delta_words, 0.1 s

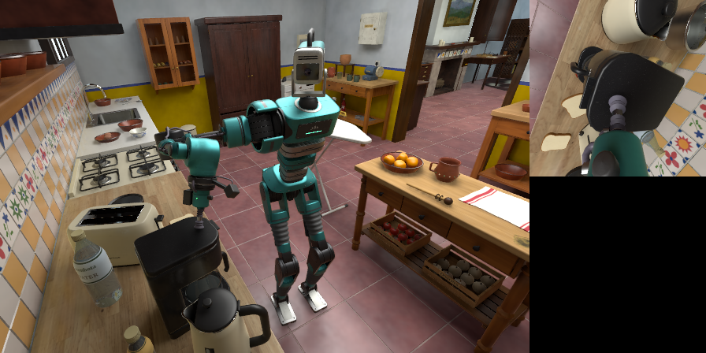R -184 420 511, -14 91 -39, -25 -41 -87, 40. Camera 663, -2 49 87, 100 5 0

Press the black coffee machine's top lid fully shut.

R down 10 away 1 tipaway 0
